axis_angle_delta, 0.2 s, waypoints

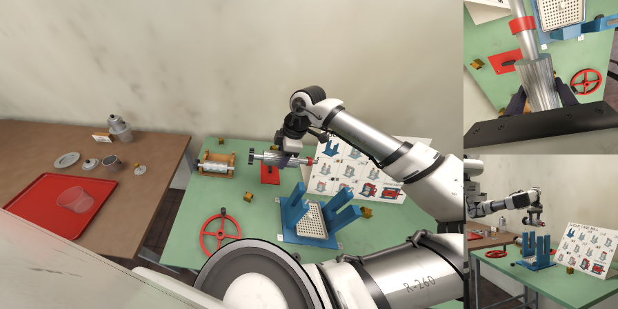R 647 -24 254, -1 7 -100, -98 -19 0, 55. Base. Camera 247 25 671, 64 22 -73, 32 -95 0

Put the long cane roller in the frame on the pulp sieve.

position: -2.6 -6.1 1.7; rotation: 0.80 0.37 -0.48 0.4; gripper: 4.5
base: 0.0 0.0 0.0
